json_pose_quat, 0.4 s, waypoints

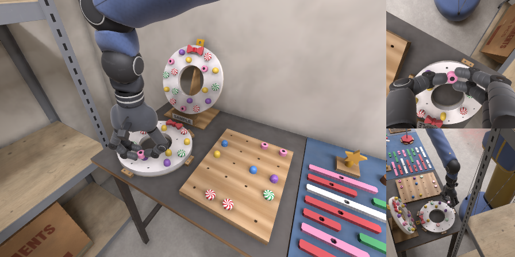R 628 154 877, -1 4 -100, -33 94 4, 11, tips 0 -17 158, 15 17 160, -15 15 160. Base. Camera 366 -137 1263, 70 34 -62, 43 -90 -1
{"arm": {"position": [0.628, 0.154, 0.877], "rotation": [0.002, 0.168, -0.986, -0.020], "gripper": 0.011, "thumb": [0.000, -0.017, 0.158], "index": [0.015, 0.017, 0.160], "middle": [-0.015, 0.015, 0.160]}, "base": [0.000, 0.000, 0.000]}

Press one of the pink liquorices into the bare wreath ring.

{"arm": {"position": [0.627, 0.205, 0.872], "rotation": [0.000, 0.135, -0.990, -0.030], "gripper": 0.000, "thumb": [0.000, -0.009, 0.153], "index": [0.015, 0.008, 0.156], "middle": [-0.015, 0.008, 0.156]}}
